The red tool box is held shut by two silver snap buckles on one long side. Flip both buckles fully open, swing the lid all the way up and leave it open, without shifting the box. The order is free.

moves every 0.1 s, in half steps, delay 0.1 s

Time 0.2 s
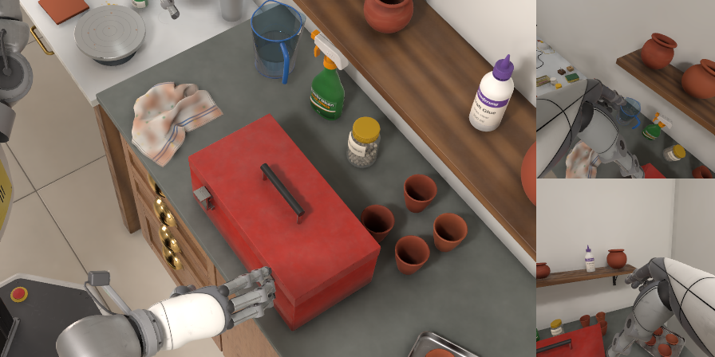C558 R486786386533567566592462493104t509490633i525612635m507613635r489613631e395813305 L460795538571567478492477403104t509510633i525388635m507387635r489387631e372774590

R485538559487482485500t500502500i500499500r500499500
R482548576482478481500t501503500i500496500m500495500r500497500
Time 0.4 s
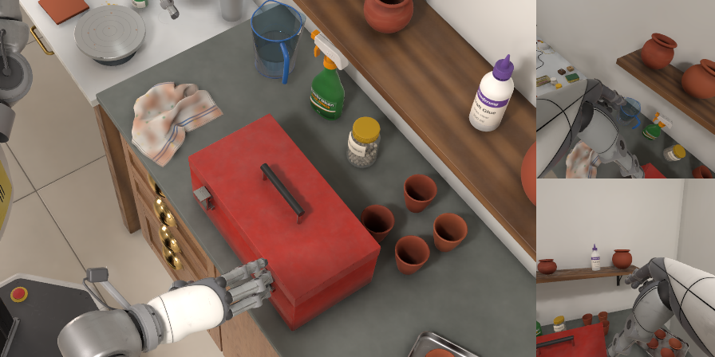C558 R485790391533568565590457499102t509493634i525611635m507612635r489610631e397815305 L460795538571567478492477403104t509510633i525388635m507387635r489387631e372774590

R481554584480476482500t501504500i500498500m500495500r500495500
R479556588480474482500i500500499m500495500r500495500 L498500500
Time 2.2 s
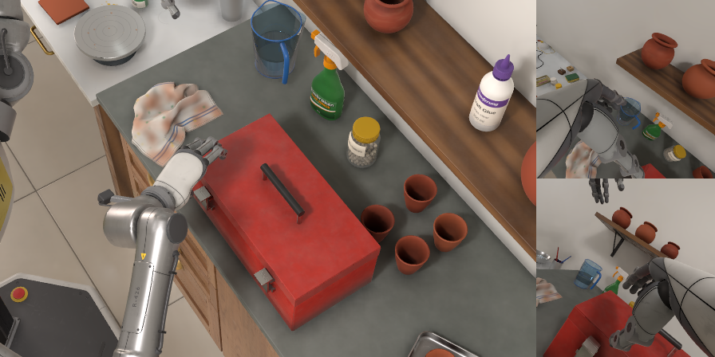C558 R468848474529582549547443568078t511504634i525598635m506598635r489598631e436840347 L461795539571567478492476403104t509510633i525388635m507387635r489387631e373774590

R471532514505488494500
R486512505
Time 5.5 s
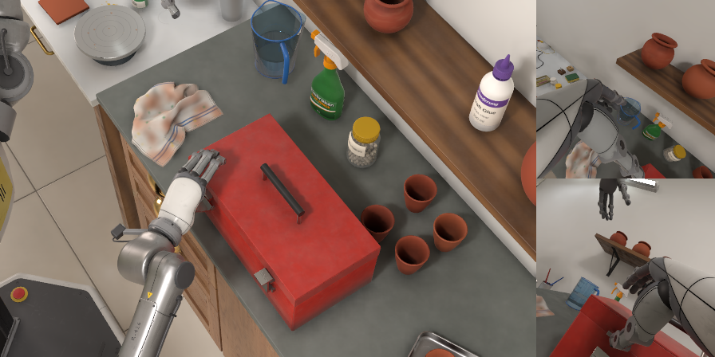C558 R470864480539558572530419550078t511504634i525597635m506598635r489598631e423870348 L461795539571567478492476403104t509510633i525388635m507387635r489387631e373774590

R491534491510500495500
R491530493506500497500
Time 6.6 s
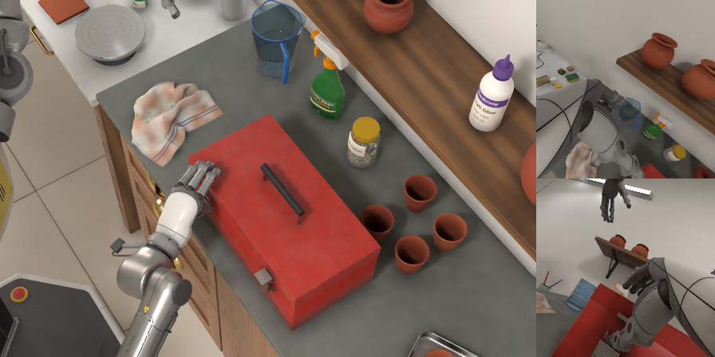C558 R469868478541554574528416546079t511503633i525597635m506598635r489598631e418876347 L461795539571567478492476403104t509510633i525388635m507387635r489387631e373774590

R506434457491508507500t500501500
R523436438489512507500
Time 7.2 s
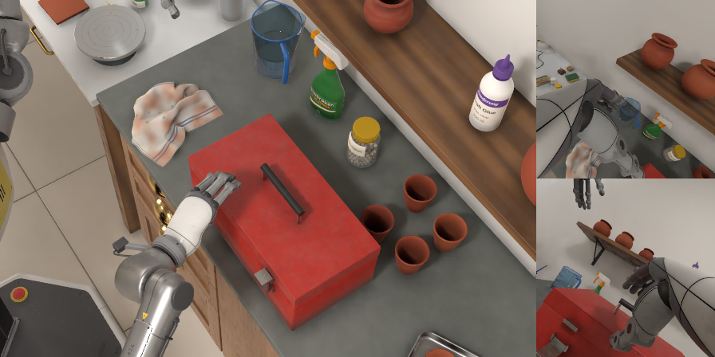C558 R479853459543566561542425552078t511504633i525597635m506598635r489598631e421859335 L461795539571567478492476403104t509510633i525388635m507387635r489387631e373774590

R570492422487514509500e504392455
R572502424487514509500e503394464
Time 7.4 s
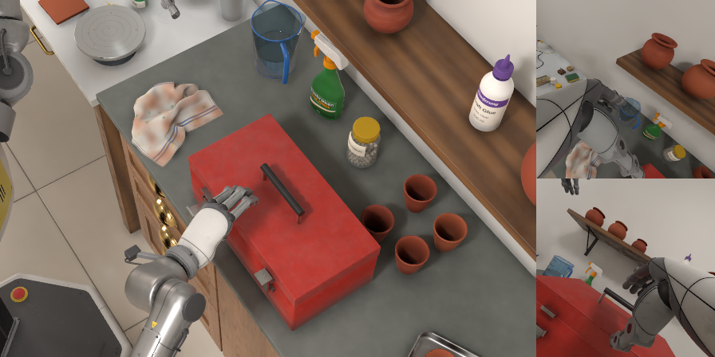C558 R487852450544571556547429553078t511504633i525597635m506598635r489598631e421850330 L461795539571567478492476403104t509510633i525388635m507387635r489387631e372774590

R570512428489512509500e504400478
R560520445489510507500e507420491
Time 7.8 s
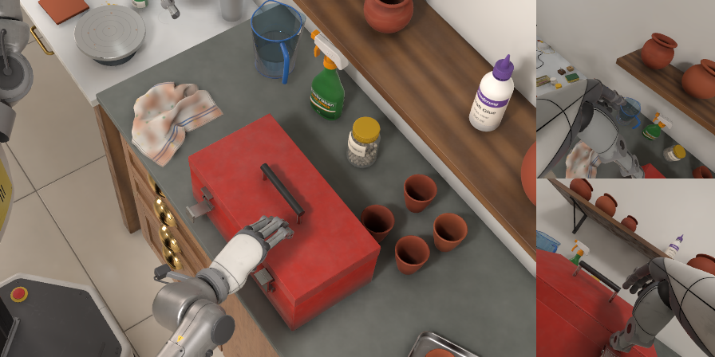C558 R501856436543578546555437554078t511504633i525597635m506598635r489598631e422829325 L461795539571567478492476403104t509510633i525388635m507387635r489387631e372774590

R514526499500502500500
R502520502504500496500
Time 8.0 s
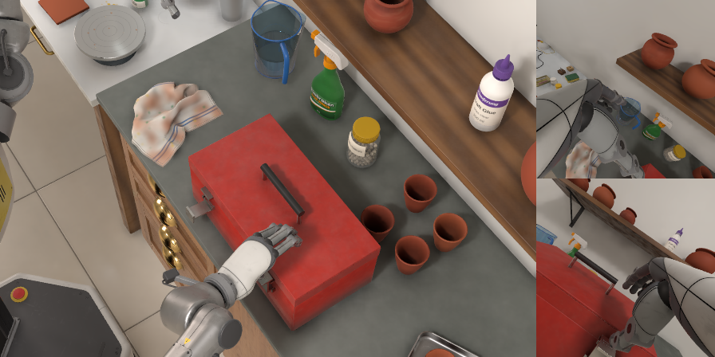C558 R504859435543578544557438554078t511504633i525597635m506598635r489598631e423827325 L461795539571567478492476403104t509510633i525388635m507387635r489387631e372775590

R494516495
R483516487504502496500
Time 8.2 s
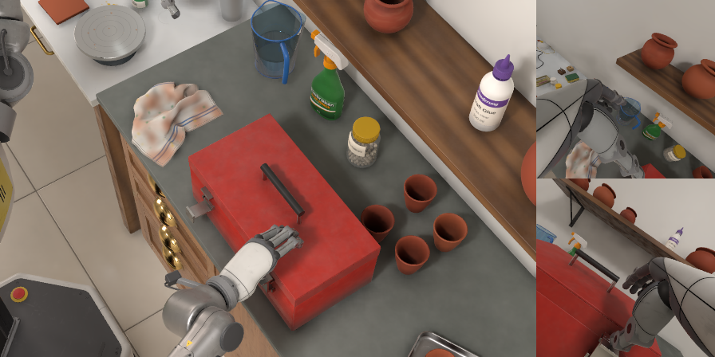C558 R504861435545577546556436553076t511506633i525597635m506598635r489598631e423830326 L461795539571567478492476403104t509510633i525388635m507387635r489387631e372775590

R475520484507502493500
R472528480509500491500t499496501
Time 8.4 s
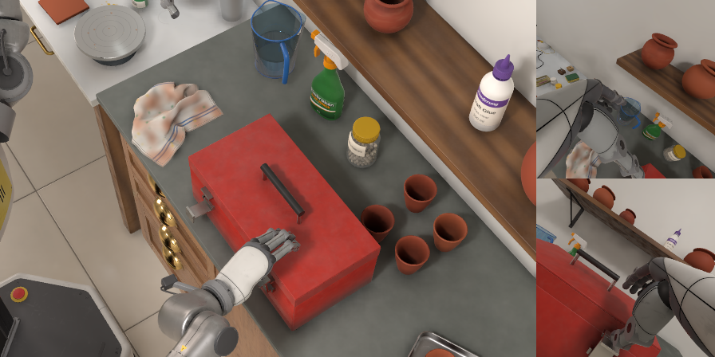C558 R502862433547575547555434551075t511506633i525597635m506598635r489598631e419836323 L460795539571567478492476403104t509510633i525388635m507387635r489387631e372774590

R474532482511500489500t499497501
R481522486509500489500t500498501
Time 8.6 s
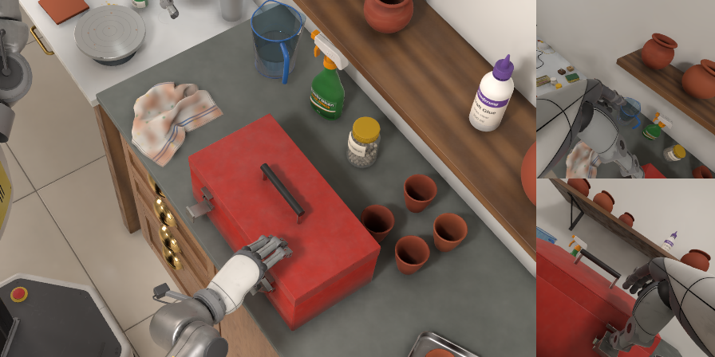C558 R499864432548573549553432550079t511503634i525597635m506598635r489598631e417839322 L460795539571567478492476403104t509510633i525388635m507387635r489387631e372775590

R487504491509500491500t500501500
R494482497507500493500
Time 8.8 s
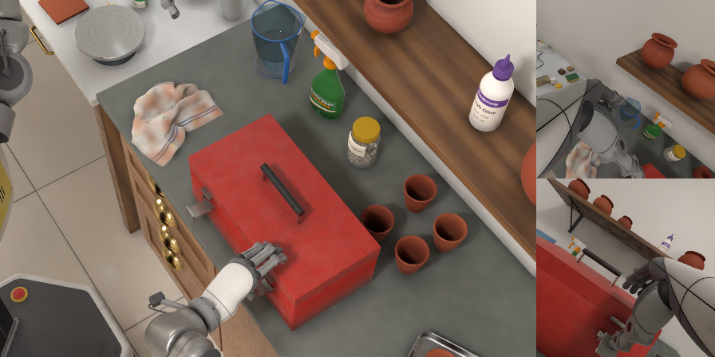C558 R498866431551570551551428548080t511502634i525597635m506598635r489598631e414846321 L461795539571567478492476403104t509510633i525388635m507387635r489387631e373775590

R498468500507500493500t500502500
R507470507507500491500
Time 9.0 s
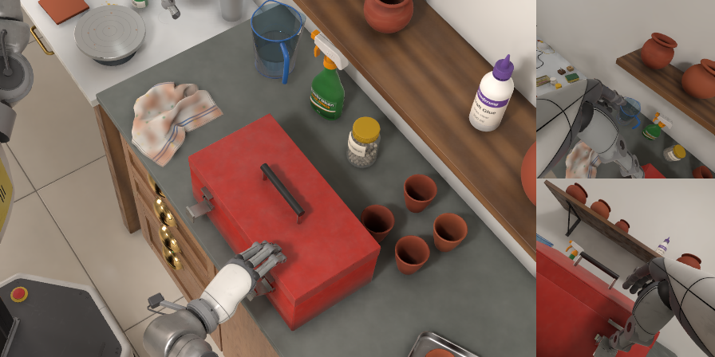C558 R498864431552567552549426546079t511503634i525597635m506598635r489598631e412848320 L461795539571567478492476403104t509510633i525388635m507387635r489387631e373775590

R517480513507500491500t500501500
R519496512507500493500
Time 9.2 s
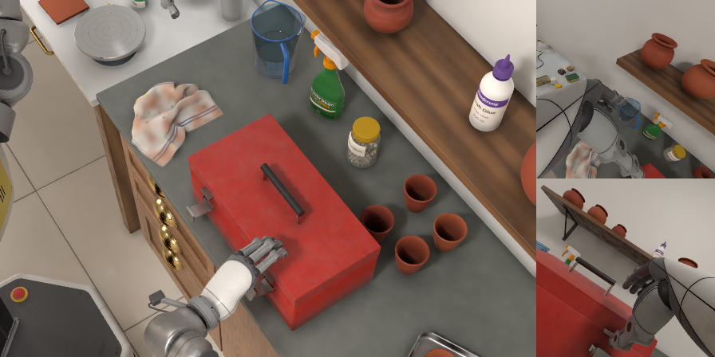C558 R499861432554564554547423544078t511504634i525597635m506598635r489598631e412849321 L460795539571567478492476403104t509510633i525388635m507387635r489387631e372775590

R515508509507500493500
R504522502507500491500
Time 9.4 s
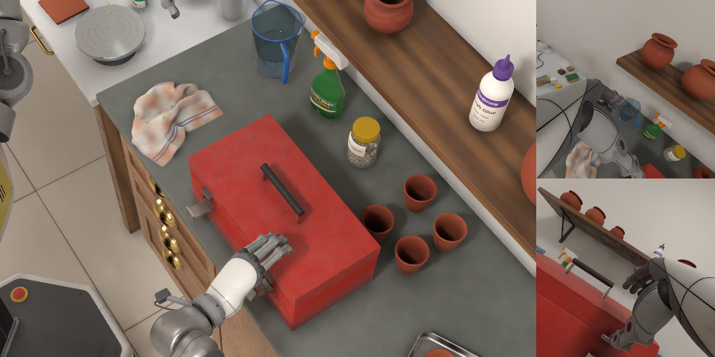C558 R502861433555562556545421542078t511504634i525597635m506598635r489598631e414851323 L461795539571567478492476403104t509510633i525388635m507387635r489387631e373775590

R494528495509500491500
R489534491509500491500
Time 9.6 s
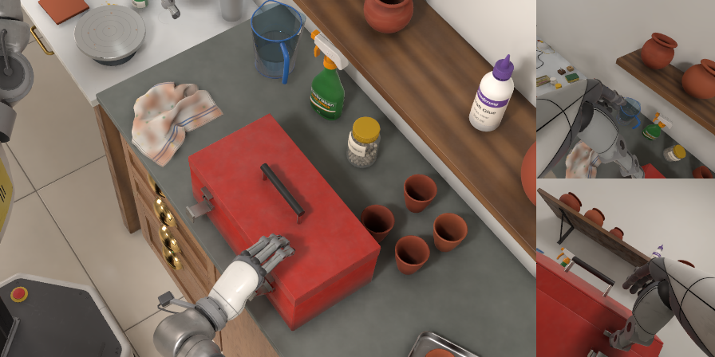C558 R502865433558557558542418539078t511504634i525597635m506598635r489598631e412858324 L461795539571567478492476403104t509510633i525388635m507387635r489387631e372775590

R489534491507500491500
R492530495505500494500
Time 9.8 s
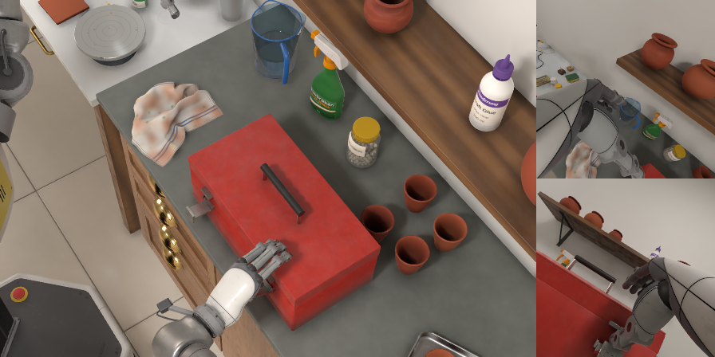C558 R501867432559555560540416537078t511504634i525597635m506598635r489598631e410860324 L460795539571567478492476403104t509510633i525388635m507387635r489387631e372775590

R494524497504500496500
R496512498
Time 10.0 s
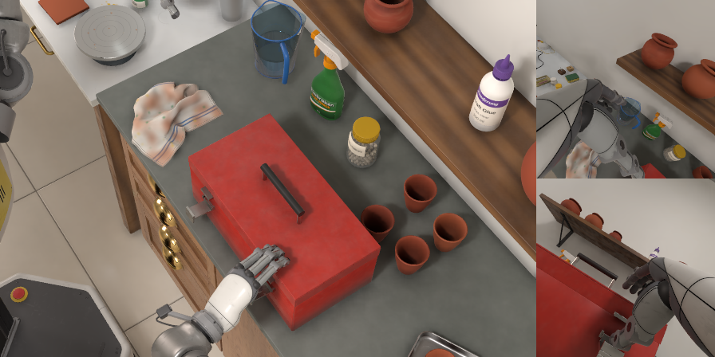C558 R501870432560552561538415536078t511504634i525597635m506598635r489598631e408864325 L461795539571567478492476403104t509510633i525388635m507387635r489387631e372775590

hold
hold
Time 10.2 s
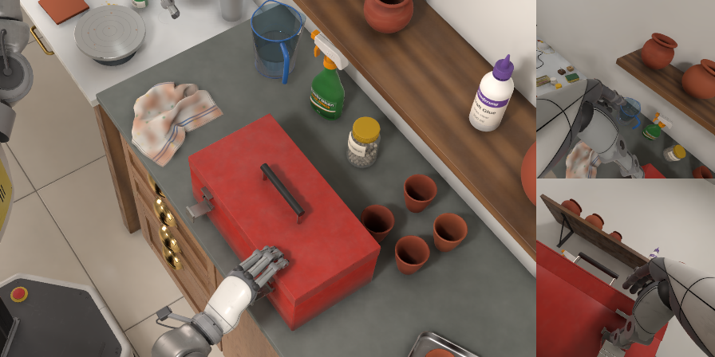C558 R501871432560552561538414535075t511507634i525597635m506598635r489598631e407865325 L461795539571567478492476403104t509510633i525388635m507387635r489387631e373774590

R498492496504502500500t500500499i500497500m500497500r500497500
R497484494506504499500t500502500m500499500r500494500
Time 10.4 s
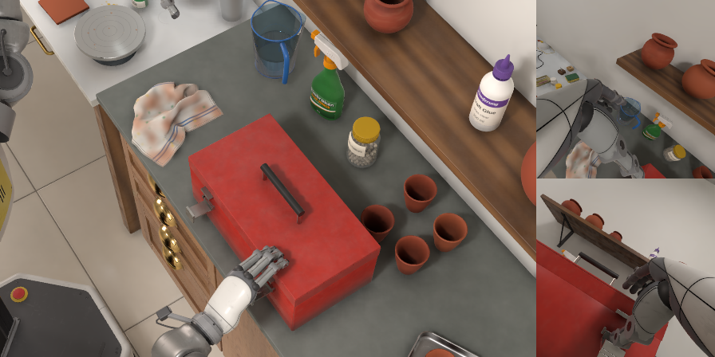C558 R501871432560552561538414535075t511506634i525597635m506598635r489598631e408865325 L461795539571567478492476403104t509510633i525388635m507387635r489387631e373775590

R502482496508504499500t500508500i500495500m500497500
R506486499508504499500t500510500i500494500m500496500r500495500
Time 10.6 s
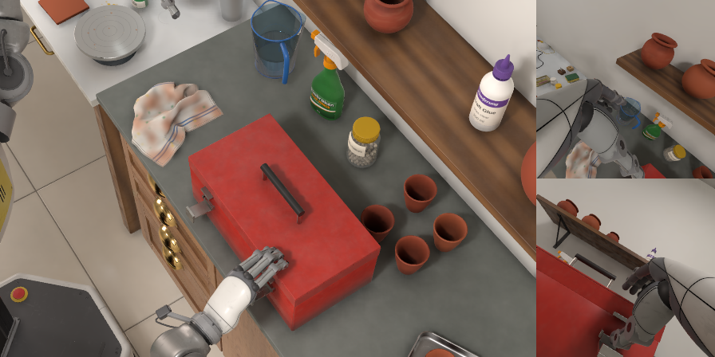C558 R501869432561550561538413532072t512508634i525595635m506596635r489594631e406867325 L461795539571567478492476403104t509510633i525388635m507387635r489387631e373775590

R508494503506504499500t500499500i500499500m500499500r500499500
R510498505506504499500t500499500i500498500m500497500r500497500
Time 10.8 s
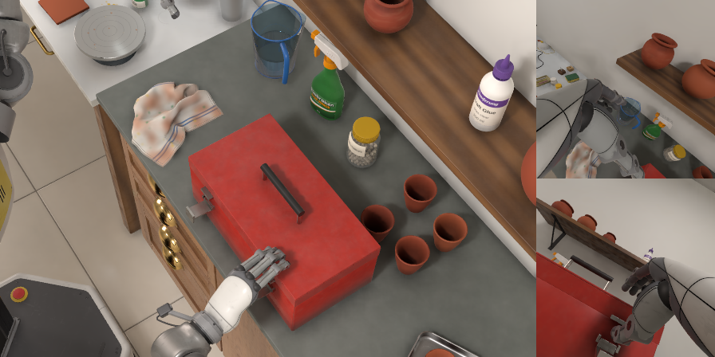C558 R502868432562548562539413529062t513514634i525591635m506594635r489592631e406869327 L461795539571567478492476403104t509510633i525388635m507387635r489387631e373775590

R508500503506502497500i501500500m500499500
R504498502506502497500t500506500i500497500
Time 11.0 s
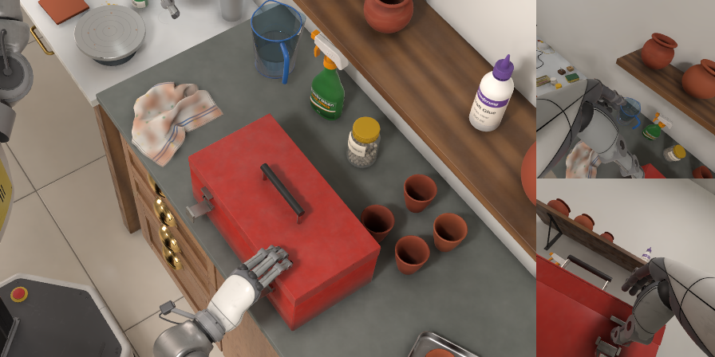C558 R503868433563547562539412527065t512511634i525591635m506593635r489590631e406871328 L461795539571567478492476403104t509510633i525388635m507387635r489387631e373775590

R500492498506502496500t500500499i500499500m500499500
R496486496506502496500t500499500
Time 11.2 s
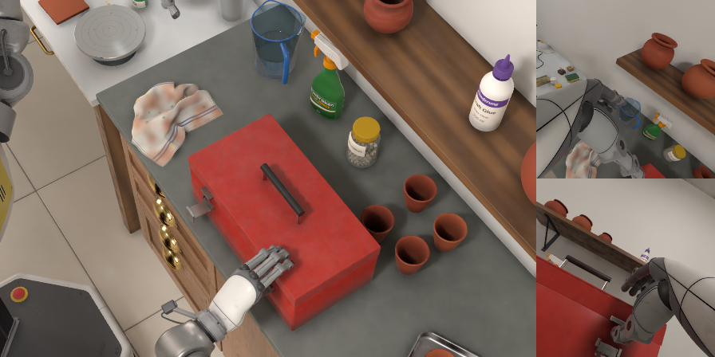C558 R504868433564545562538411525061t513514634i525590635m506593635r489589631e406873330 L461795539571567478492476403104t509510633i525388635m507387635r489387631e373775590

R496478498507502493500t500505500i500497500m500497500r500496500
R496468498509500493500t501512500i500494500m500496500
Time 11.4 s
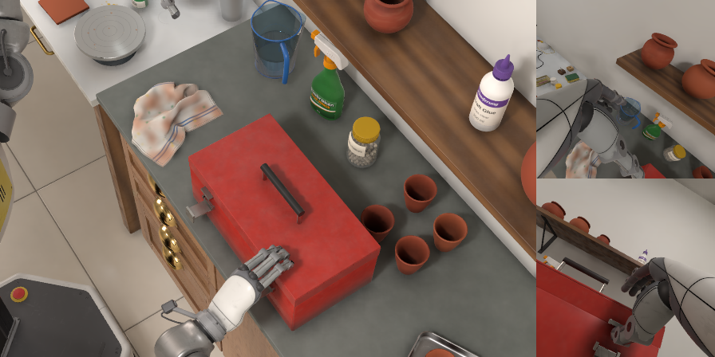C558 R504867432565543563537410523064t512510634i525589635m506592635r489589631e405874330 L461795539571567478492476403104t509510633i525388635m507387635r489387631e373775590

R498456498511500491500t501518498i499492499m500496499
R500448498513502489500t501511499i500496500m500498500
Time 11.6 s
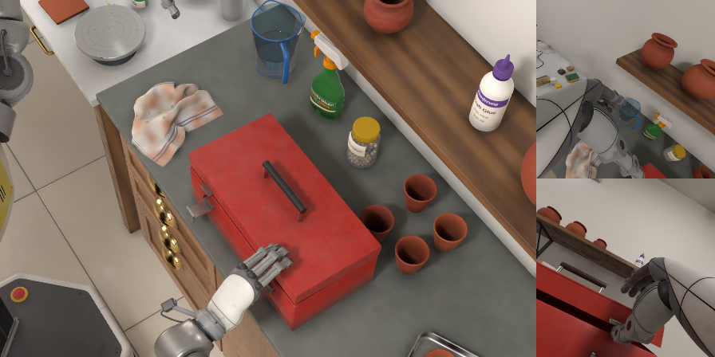C558 R504863432566539564534408520056t513515634i525585635m506589635r489586631e405876331 L461795539571567478492476403104t509510633i525388635m507387635r489387631e372775590

R502446500515502489500t500498500i500502500m500497500r500501500
R504448500517502489500t499496501i500501501m500499501r500498500
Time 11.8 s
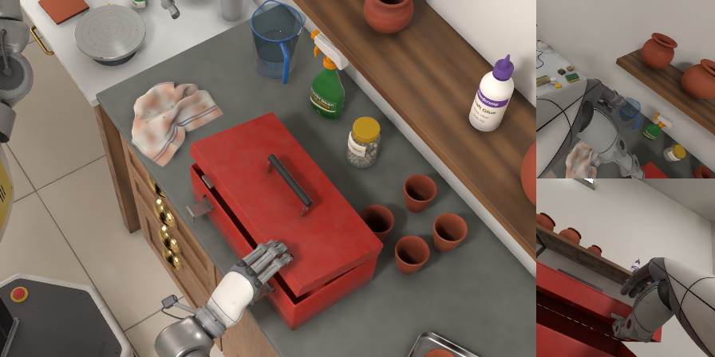C558 R504856432568531566530405513050t513519634i525583635m506587635r489586631e405878333 L461795539571567478492476403104t509510633i525388635m507387635r489387631e372775590

R506450499517502489500t500499500m500496500
R508452503517502487500t501506500i500498500m501500500r500495500
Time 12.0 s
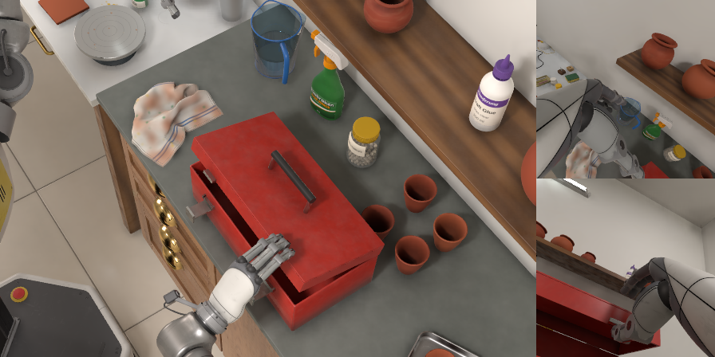C558 R505852433569526567527404509055t512514634i525584636m506586635r489585631e405879335 L461795539571567478492476403104t509510633i525388635m507387635r489387631e372775590

R510454505517502487500t501512499i500496499m500499499
R513460507515502489500t501513499i500495499
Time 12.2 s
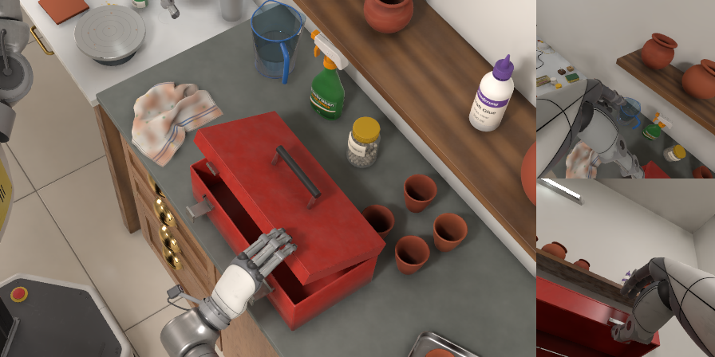C558 R506846433571518568522403503053t513515634i525583636m507585635r489582631e406881338 L461795539571567478492476403104t509510633i525388635m507387635r489387631e372775590

R515462509513502489500t501515498i500494499m500498500
R515464511513502487500t500508499i500498500m500499500
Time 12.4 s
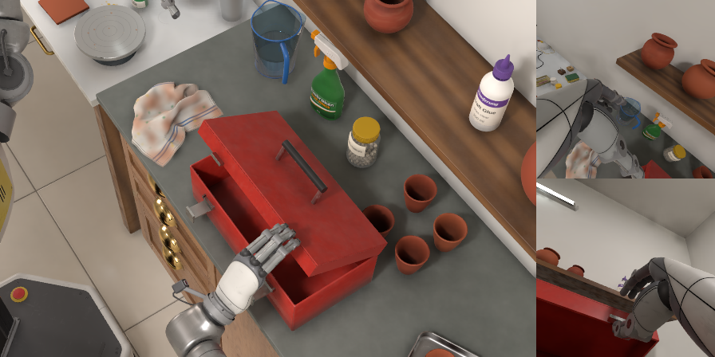C558 R508842434572512569519402498044t514522634i524579635m506585635r489581631e408883341 L461795539571567478492476403104t509510633i525388635m507387635r489387631e373775590

R517466511513500487500t500508499i500498500m500499500 L496498498
R519468512513500487500t499499500i500503500m500501500
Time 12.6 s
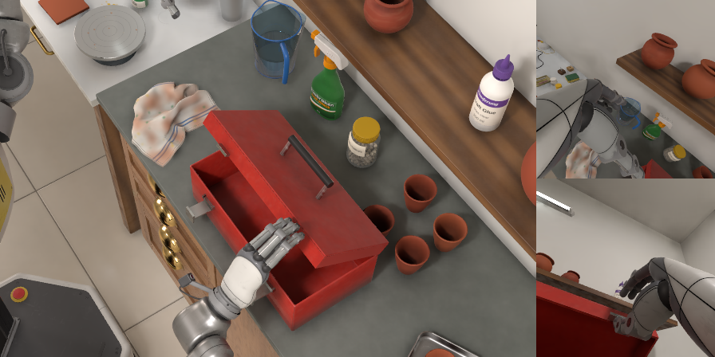C558 R510838436572505569514401493039t515526633i524577635m506584635r489581631e410884345 L461795539571567478492476403104t509510633i525388635m507387635r489387631e373775590

R523470516513500487500t500503500i500498500m500496500r500497500
R528476518511500487500t500503499i500497500r500494500
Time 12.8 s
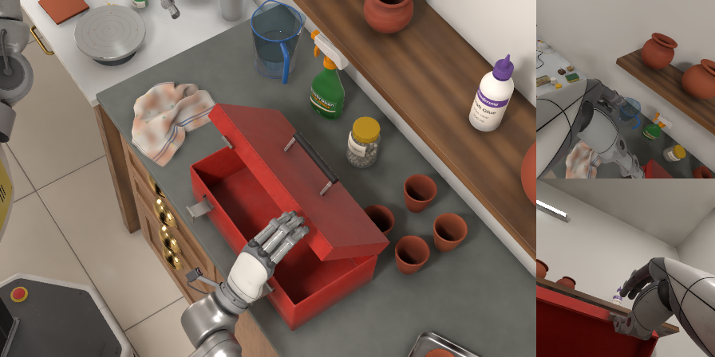C558 R513835437572499569509401488039t515526633i524578635m506584635r489581631e413883349 L461795539571567478492476403104t509510633i525388635m507387635r489387631e373775590

R530482522511500489500t500504499
R532486521509502491500t500503500i500497500m500498500r500496500
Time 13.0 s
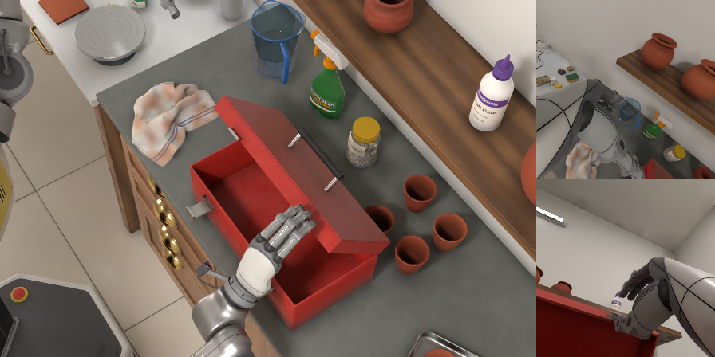C558 R516832439572492569505401484033t515529633i524575635m506580635r489577631e416883353 L461795539571567478492477403104t509510633i525388635m507387635r489387631e373775590

R534488523507502491500t500503500i500497500m500498500
R536488525505500494500t499502500i500498500m500498500r500498500
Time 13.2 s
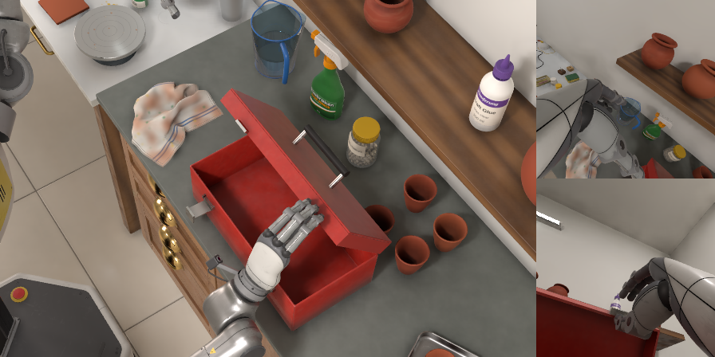C558 R520831442572488568501402481030t515530633i524574635m506579635r489574631e419882358 L461795539571567478492476403104t509510633i525388635m507387635r489387631e373775590

R534488523t499502500i500498500m500498500r500498500
R532488521500502502500t500502500m500498500r500497500
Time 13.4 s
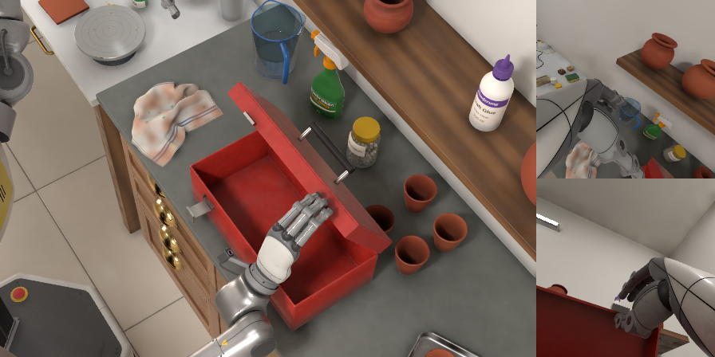C558 R524830445571485569499402479028t516531633i524572635m506578635r489573631e423880362 L461795539571567478492476403104t509510633i525388635m507387635r489387631e373775590

R532488521497502506500t500503500i500498500m500498500
R530488522493500509500t500504499i500497499m500497500r500498500
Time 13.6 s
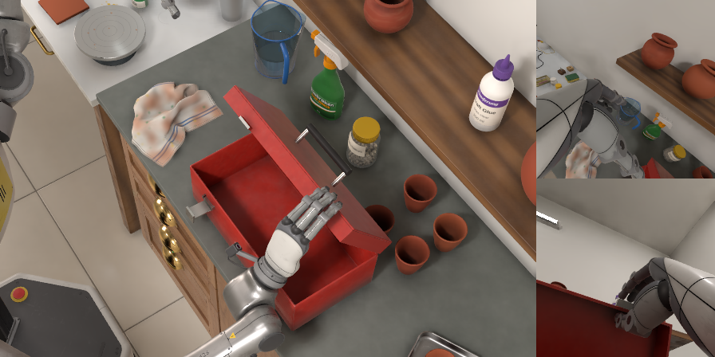C558 R529828448572487568501402480025t516533633i524571635m506576635r489571631e427876366 L461795539571567478492476403104t509510633i525388635m507387635r489387631e373775590

R528488520489500511500t500505499i500496499m500497500r500498500
R528484518489502511500t500506499i500496500m500497500
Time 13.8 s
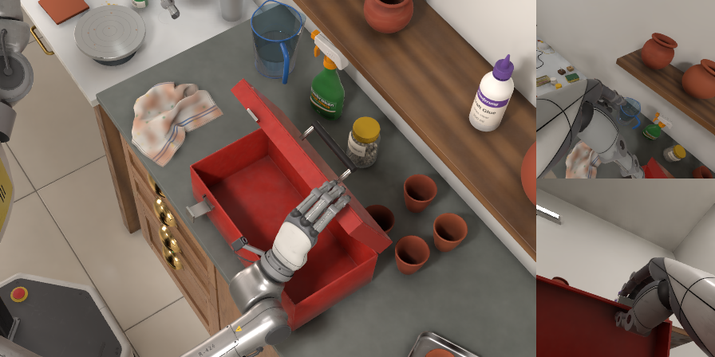C558 R531828450572491569504402483021t516535633i524569634m506575635r489570631e429874367 L461795539571567478492476403104t509510633i525388635m507387635r489387631e373775590

R532482519487502513500t500506499i500497500m500497500
R536482523483500517500t500507498i500496499m500497499r500498500
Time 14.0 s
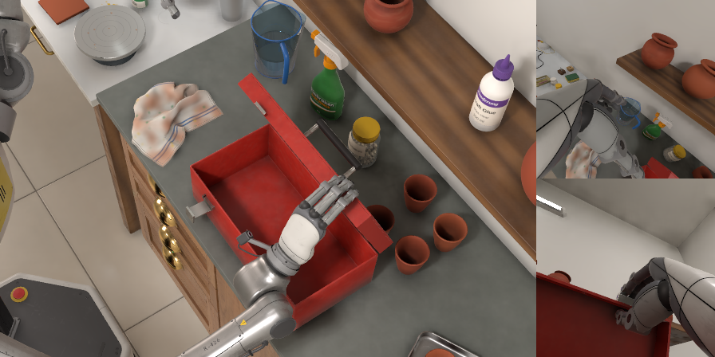C558 R535827452573497569508401487016t517538632i524567634m506573635r489569631e431871367 L461795539571567478492476403104t509510633i525388635m507387635r489387631e373775590

R540484527482500520500t500506498i499496499m500496499r500497500
R543486530480500522500t499504499i499496499
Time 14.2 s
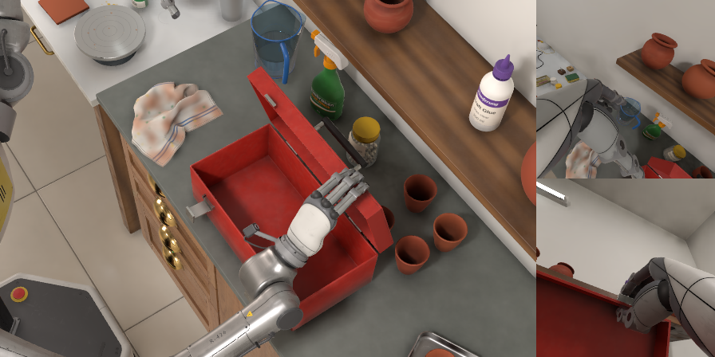C558 R540825455572506569515401494010t517541631i524565634m506571634r489568631e435865367 L461795539571567478492476403104t509510633i525388635m507387635r489387631e373775590

R543488532480500522500t499503499i500498500
R543490530480502522500t499503499i500498500m500499500r500498499
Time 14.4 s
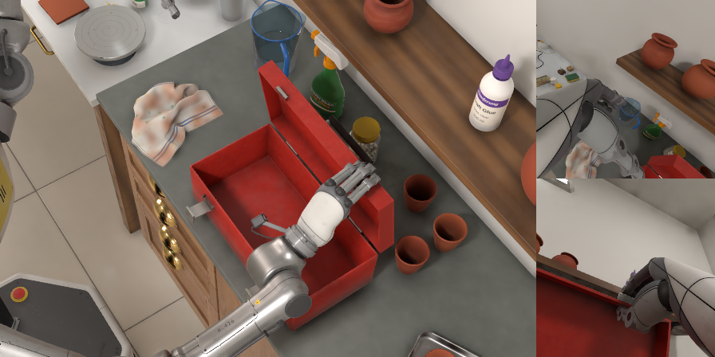C558 R545825459571517568523403501007t518543631i524562633m506569634r489567631e439857368 L461795539571567478492477403104t509510633i525388635m507387635r489387631e373775590

R538494527482502520500t499504499m500499500r500498499
R530496522483500515500t499504499
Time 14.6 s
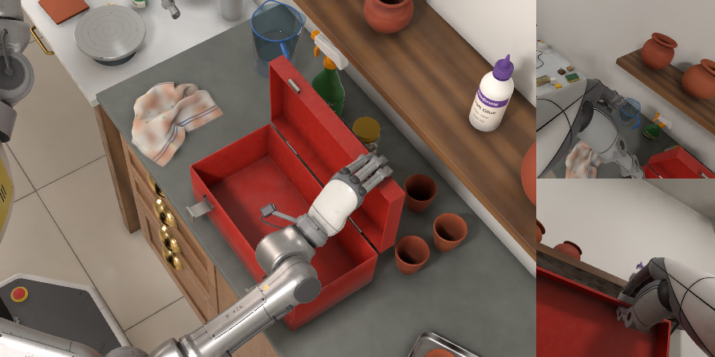C558 R550825462570527566530405508007t517542631i524561633m506568634r489566631e443848370 L461795539571567478492477403104t509510633i525388635m507387635r489387631e373774590

R523498516487500513500t499505499i500499500m500499500
R517498511491502511500t499505499i500498500m500498500
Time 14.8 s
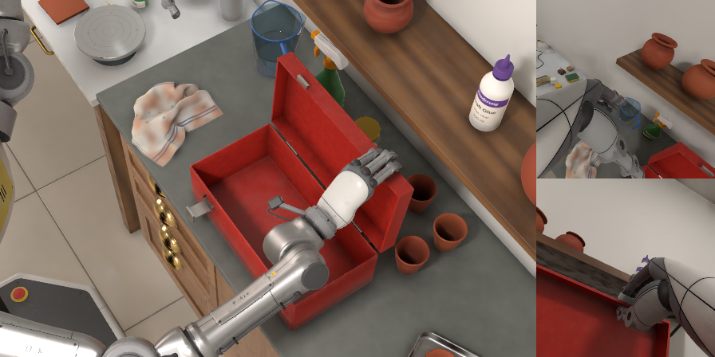C558 R553825465568534565535407513006t517543631i524561633m506568634r489565631e445839372 L461795539571567478492476403104t509510633i525388635m507387635r489387631e373774590

R506496505t500505498
R500494500496500502500t500506498i500497499m500498500
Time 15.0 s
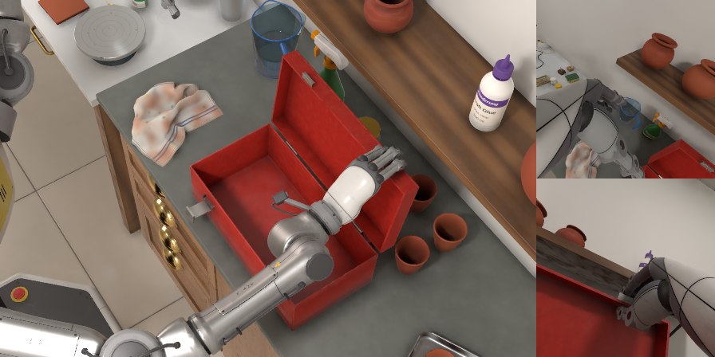C558 R555826466567538564538409515005t517542632i524561634m506567634r489565630e447833373 L461795539571567478492476403104t509510633i525388635m507387635r489387631e373774590

R496496496498500500500t500507498
Rt500506498
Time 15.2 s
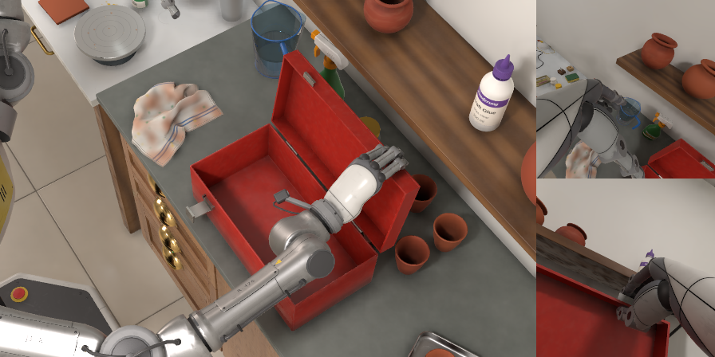C558 R556826466567539563539409516004t517542632i524560633m506565634r489565630e447831374 L461795539571567478492476403104t509510633i525388635m507387635r489387631e373774590

Rt500507498m500499500
Rt500507498i500497500
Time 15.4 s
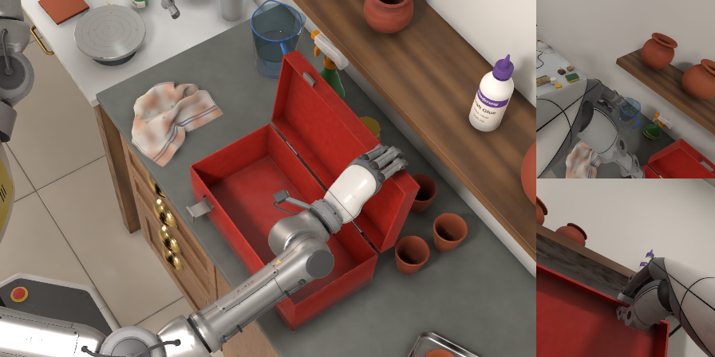C558 R555826466567539563538409516003t517543632i524560634m506565634r489565630e447832374 L461795539571567478492476403104t509510633i525388635m507387635r489387631e373774590

Rt500507498
R494494499t500508498m500499500
Rt500508497i499496498m500498500
R494494497t500509497i499496499
Rt501510497
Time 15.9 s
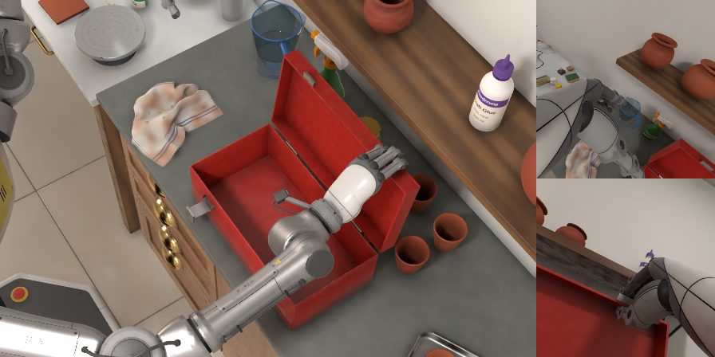C558 R555826466567539563539409516003t517543633i524559634m506564634r489565630e447832374 L461795539571567478492476403104t509510633i525388635m507387635r489387631e373774590

Rt501510497
Rt501511496m500499500
Rt500505498i500498499
R496494498t500500499i500500499m500501500
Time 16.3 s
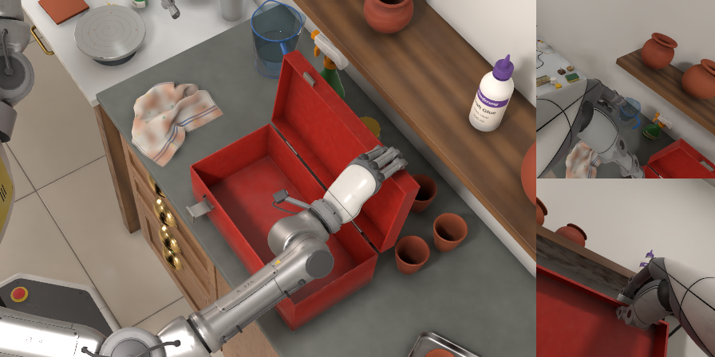C558 R555826466567539563538409516002t517542633i524559634m506562634r489565630e447832373 L461795539571567478492476403104t509510633i525388635m507387635r489387631e373774590

Rt500499500i500501500r500501500
Rm500502500
